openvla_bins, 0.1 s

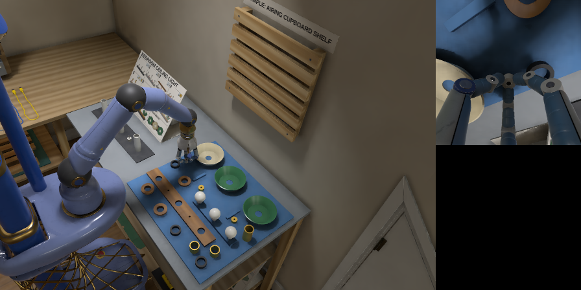R -144 65 1569, -9 71 70, -94 -30 19, 14, tips 0 -15 146, 14 8 145, -12 7 146. Base. Camera 1200, 8 -71 -70

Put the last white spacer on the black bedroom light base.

121 113 125 128 128 128 0 128 128 128 128 128 128 128 128 128 128 128 128
